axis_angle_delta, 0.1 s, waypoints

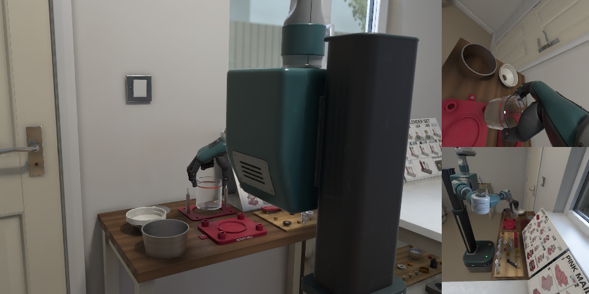R 490 -55 148, 24 -11 -96, 45 89 1, 70, tips 15 4 124, 24 89 125, 6 90 125, -10 42 57, -22 42 52. Base. Camera -461 449 445, 86 -49 -18, -49 -87 2

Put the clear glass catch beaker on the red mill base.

position: -3.7 -3.4 -0.7; rotation: -0.11 0.09 0.99 3.3; gripper: 5.5; thumb: 0.0 0.6 0.0; index: 0.0 -0.3 0.0; middle: 0.0 -0.3 0.0; ring: 0.0 0.0 0.1; little: 0.1 -0.1 0.0
base: 0.0 0.0 0.0
